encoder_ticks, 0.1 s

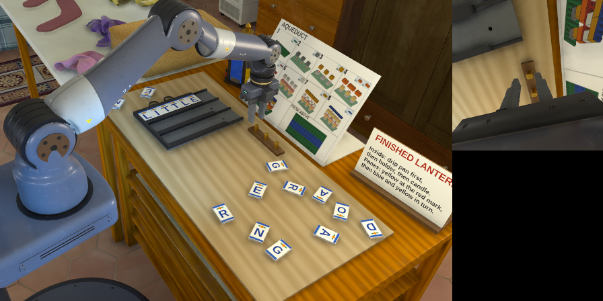R joints 3 70 41 0 69 -87, 693 -35 72, -1 0 -100, 99 -10 -1, 30. Torso joints 539. Base. Camera -204 -763 878, 56 53 -64, 72 -69 6
2084,2847,2515,2047,2834,1056,30,539,0,0,2048

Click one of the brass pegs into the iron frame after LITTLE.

2090,2856,2507,2047,2833,1050,30,539,0,0,2048
